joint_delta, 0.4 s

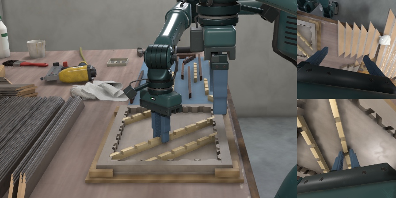R joints 90 7 -107 84 -89 73 32, 447 28 35, 1 0 -100, 70 -71 0, 20. L joints 1 96 22 114 106 -108 27, 328 420 266, 0 -1 -100, 1 100 -1, 110. Torso joints 365. Base. Camera 380 1216 516, 8 -95 -30, -100 -7 -4

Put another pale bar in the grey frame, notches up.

R555606532608540540459500 L499501500500501501500500 B500500500
